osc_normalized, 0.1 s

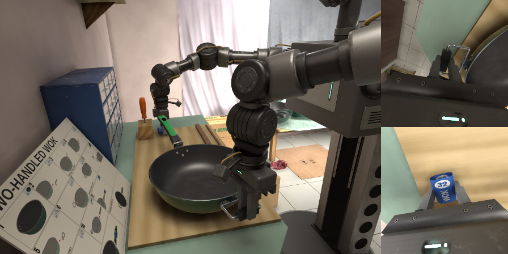R 659 -380 35, 0 0 -100, -12 99 0, 46. L 516 331 104, 0 0 -100, 27 -96 0, 19. Base. Camera 699 729 475, -15 -92 -36, -98 18 -5

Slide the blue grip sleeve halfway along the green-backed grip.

[0.002, 0.004, 0.137, 0.000, 0.000, 0.000, 0.19, 0.000, 0.000, 0.000, 0.000, 0.000, 0.000, 1.00, 0.000, 0.000, 0.000]
